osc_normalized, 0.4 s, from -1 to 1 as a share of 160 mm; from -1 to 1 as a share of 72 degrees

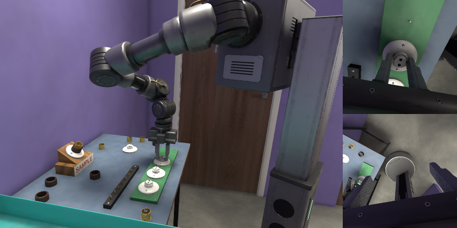R 453 -239 485, 0 0 -100, -26 -97 0, 110. L 338 195 40, 0 0 -100, -85 -52 0, 29. Camera -242 795 453, 65 -72 -26, -74 -68 4

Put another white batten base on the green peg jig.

[0.000, 0.000, 0.000, 0.000, 0.000, 0.000, -1.00, 0.000, 0.000, 0.004, 0.000, 0.000, 0.000, 0.24]
